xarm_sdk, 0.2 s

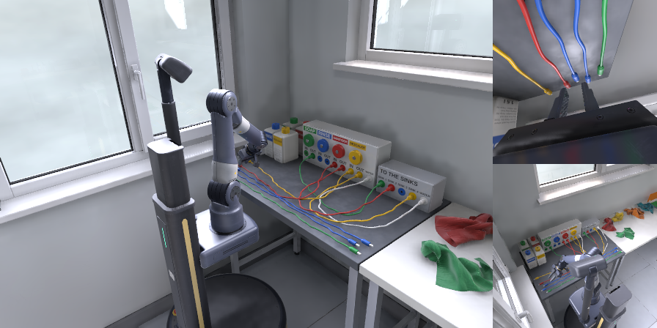R 327 241 66, 1 68 -74, -100 2 0, 28. Base. Camera -580 -1111 812, 51 75 -42, 81 -59 -6
arm.set_servo_cartesian([326.7, 241.4, 65.9, -179.7, 42.5, -90.7])
arm.set_gripper_position(216)
base.move(0.0, 0.0, 0.0)

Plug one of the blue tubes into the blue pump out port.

arm.set_servo_cartesian([326.7, 251.1, 58.6, -179.7, 42.5, -90.7])
base.move(-0.2, 0.0, 0.0)
